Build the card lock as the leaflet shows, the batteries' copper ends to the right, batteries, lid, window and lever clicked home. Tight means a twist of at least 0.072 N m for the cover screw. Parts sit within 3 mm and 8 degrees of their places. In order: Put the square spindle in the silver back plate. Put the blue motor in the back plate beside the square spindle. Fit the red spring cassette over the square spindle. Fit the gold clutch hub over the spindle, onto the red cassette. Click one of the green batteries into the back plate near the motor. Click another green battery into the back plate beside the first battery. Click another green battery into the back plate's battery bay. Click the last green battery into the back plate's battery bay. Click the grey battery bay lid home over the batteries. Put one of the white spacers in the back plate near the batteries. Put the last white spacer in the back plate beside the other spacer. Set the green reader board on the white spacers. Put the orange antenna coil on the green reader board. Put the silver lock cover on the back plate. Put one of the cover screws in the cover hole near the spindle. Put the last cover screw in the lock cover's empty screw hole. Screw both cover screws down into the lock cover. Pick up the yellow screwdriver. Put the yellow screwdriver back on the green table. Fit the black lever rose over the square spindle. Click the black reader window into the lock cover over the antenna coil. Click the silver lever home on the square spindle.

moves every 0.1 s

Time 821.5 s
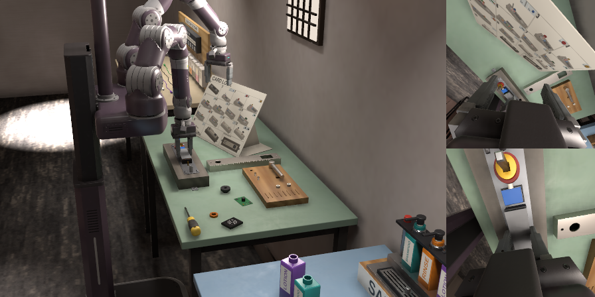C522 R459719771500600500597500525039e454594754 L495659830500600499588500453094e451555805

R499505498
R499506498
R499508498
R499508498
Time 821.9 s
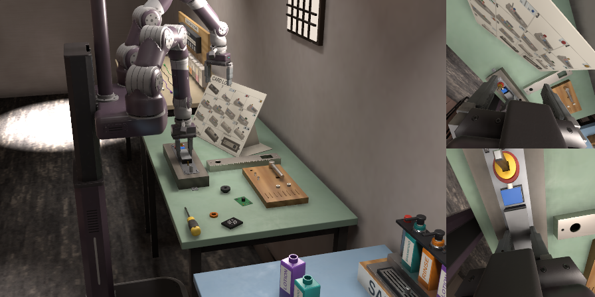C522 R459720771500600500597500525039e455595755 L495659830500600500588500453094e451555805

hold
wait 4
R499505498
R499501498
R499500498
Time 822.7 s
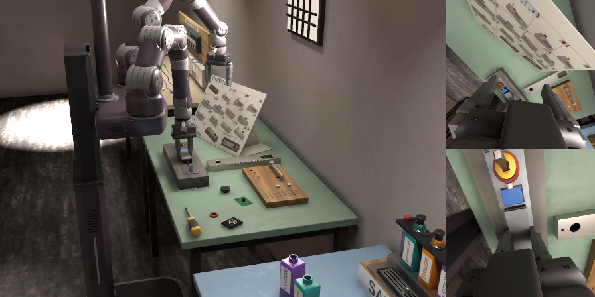C522 R459720771500600500597500525039e455595754 L495659830500600499588500453094e451555805

R499500498500500500510
R499500498500500500509
hold
R499499499
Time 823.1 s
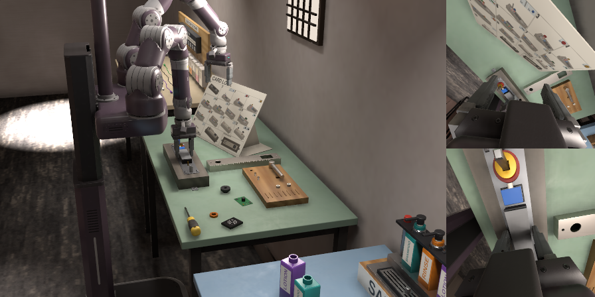C522 R459720770500600500597500525048e455595754 L495659830500600499588500453094e451555805

R499498499
R500491499
R501485498501501500500
R506485496501503500500
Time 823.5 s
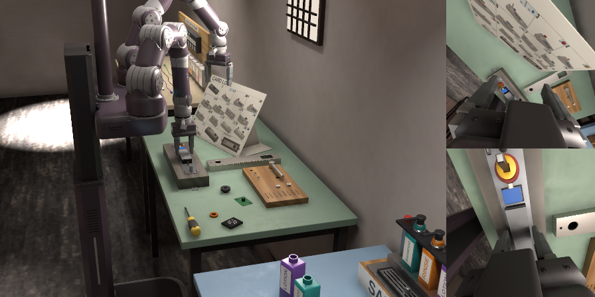C522 R460717770500600500597500525048e454592753 L495659830500600499588500453094e451555805

R512488491500505500500
R521492486500507500500
R529495481500510500482
R540497475500516500500
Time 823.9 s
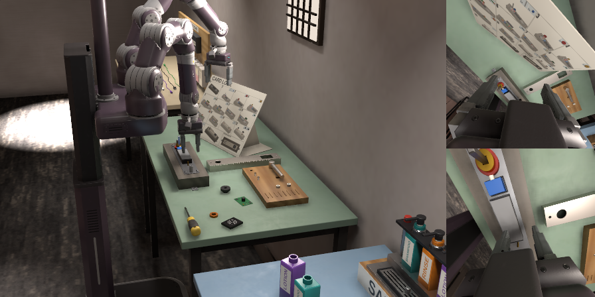C522 R466713766500600501599500517048e461588749 L495659830500600499588500453094e451555805

R550498470500521500500
R555499466499524500500
R556500465499526499500
R557500465500527499500
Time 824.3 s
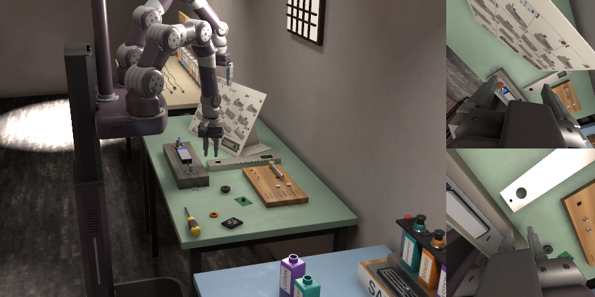C522 R490713753499600500598501481030e478588738 L495659830500600499588500453094e451555805

R557500465500528499500
R557500465499529499500
R557500465499529499500
R557500465499529499500
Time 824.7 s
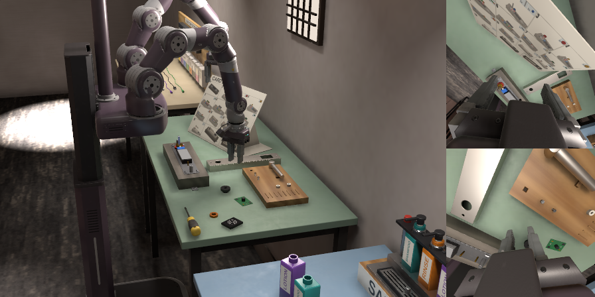C522 R511713741499600501585501448030e492591725 L495659830500600499588500453094e450555805

R557500465499528499500
R557501465499527499500
R556502465500525499500
R552504467500522499500
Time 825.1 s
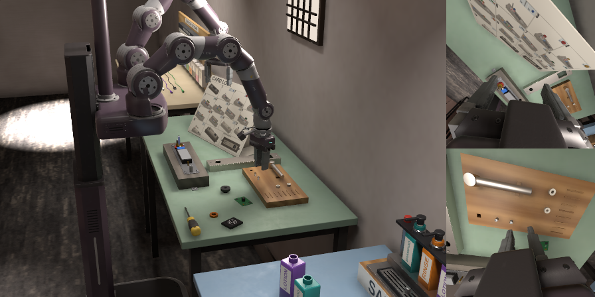C522 R538714725499600501554501416030e503598713 L495659830500600499588500453094e450555805

R546507471499518499500
R533510480499513499500
R519512488500508499500
R508508495500504499500
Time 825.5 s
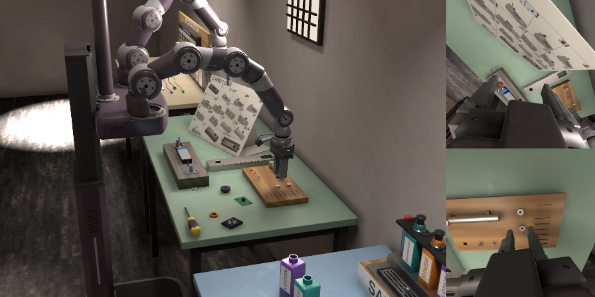C522 R553718716499600501537501407030e509608706 L496659830500600500588500453094e450555804

hold
R500499500
hold
hold
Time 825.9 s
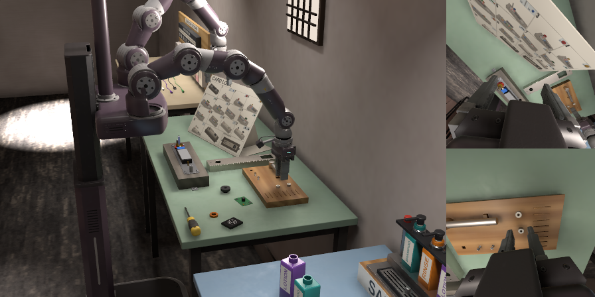C522 R554718716500600500535501407030e509609706 L495659830500600499588500453094e450555804

hold
hold
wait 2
R493505499
R488511497
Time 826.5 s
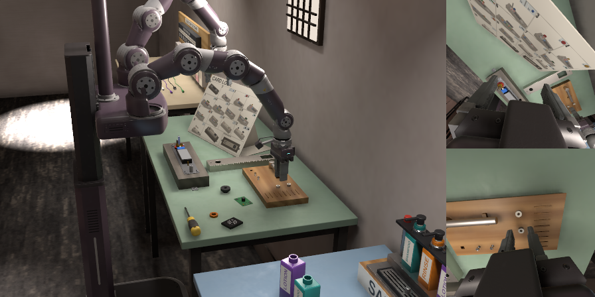C522 R552720716499600500535501407030e509609706 L495659830500600499588500453094e450555804

R490517497
R494519498
R497516499
R498510500
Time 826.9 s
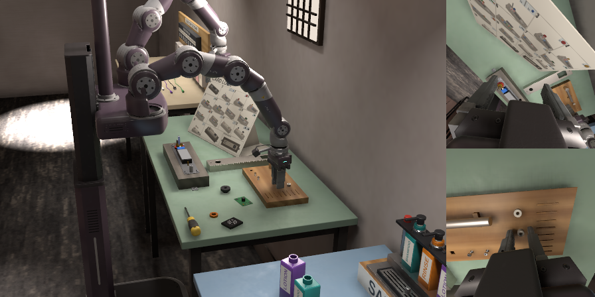C522 R550727715500600500535501407030e509614706 L496659830500600499588500453094e450555804

R499505500
hold
hold
hold
R499499499500500499470
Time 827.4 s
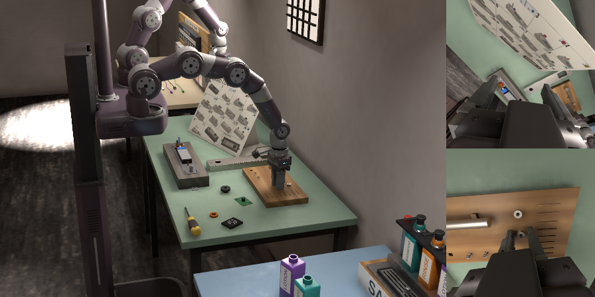C522 R550728715500600500535500407030e509616706 L495659830500600499588500453094e450555804

hold
R499499500500500500500
hold
R497494501500499500500
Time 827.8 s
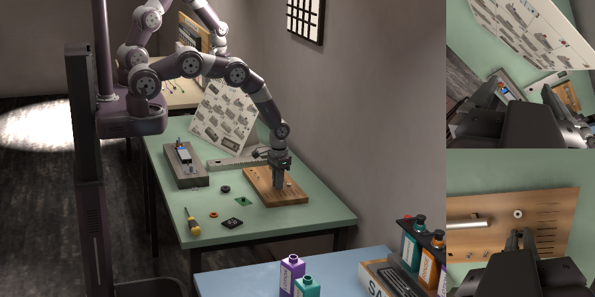C522 R550728715500600500535500407015e509615706 L495659830500600499588500453094e450555805

R494485502500497500500
R483479507500492500500
R466480514500486500500
R452484521500480500500
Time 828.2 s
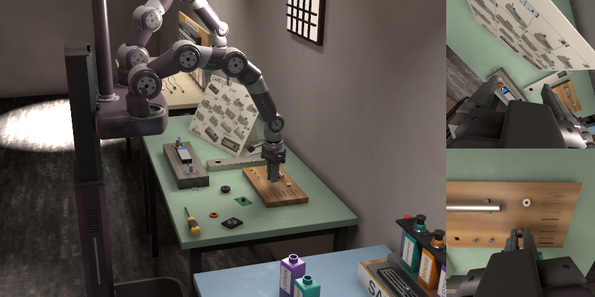C522 R543722718501600500546500411015e506606709 L496659830500600500588500453094e450555804

R445488524500475501500
R441490526499472501500
R441492526500470501500
R441493526500468501500
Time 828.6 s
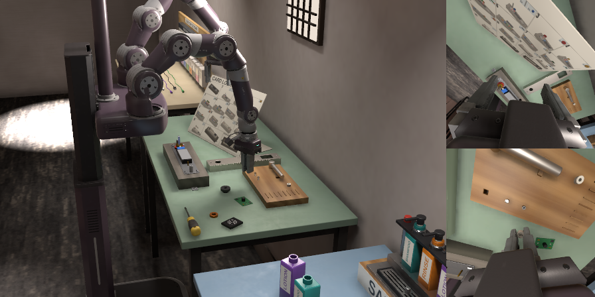C522 R520717729501600500576499436015e497595719 L495659830500600499588500453094e450555805

R440493525500468501500
R440492525500468501500
R440492526500468501500
R440493526500469501500
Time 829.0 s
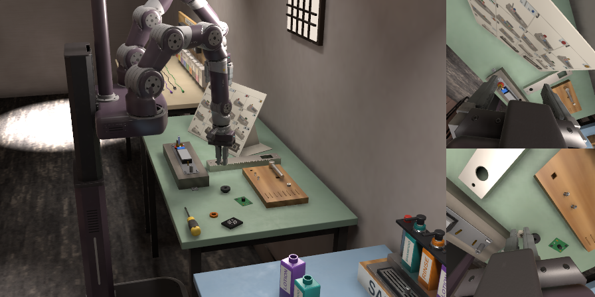C522 R495714739501600500597499477015e484589730 L495659830500600499588500453094e451555805

R440493526500470501500e454493523 Le501500500
R442495525500473500500e451496517 Le501500501
R446498522500477500500e456500516
R457503517500483501500e466504514 Le499501500
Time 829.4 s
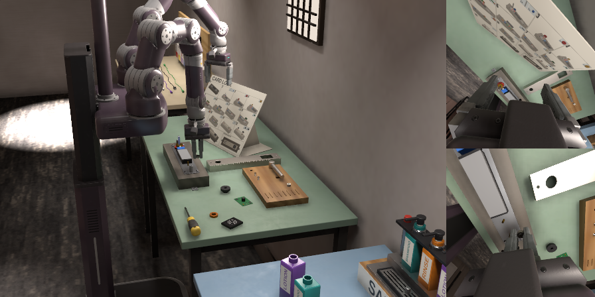C522 R474712748501600500599499512015e464587738 L495659830500600499588500453094e451555805

R471509510500489501500e479509510 Le500500500
R485510505e490510505 Le501498500
R494505501501498500500
hold
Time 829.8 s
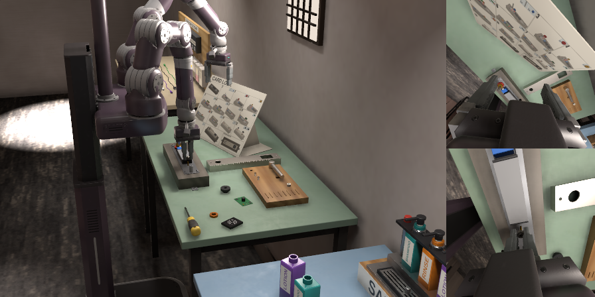C522 R464715753500600500597500525015e458590740 L495659830500600499588500453094e451555805

R499499499
hold
R499501499
R500503499
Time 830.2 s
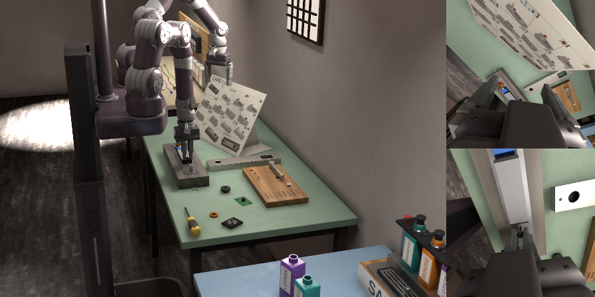C522 R464715753500600500597500526015e458590741 L495659830500600499588500453094e451555805

R500504498
R500504498
R499504499500500500500e499505498 Le501500500
R499503499e499505498
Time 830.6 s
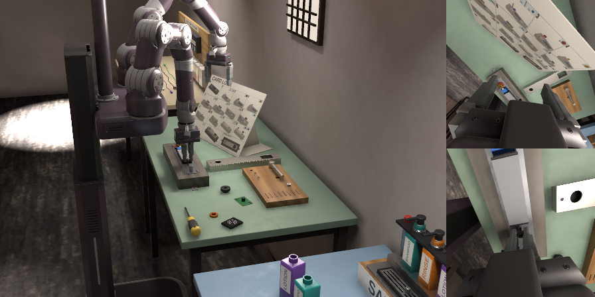C522 R464717752500600500597500525015e459592741 L495659830500600499588500453094e451555805

R499502499e500503498
R499502499e500503499
R500503499
R500504499
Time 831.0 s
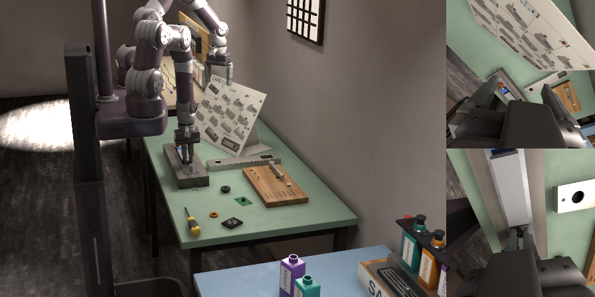C522 R464719752500600500597500526015e458593740 L495659830500600499588500453094e450555804

R499505499
R499504499
R499504499
R499504499
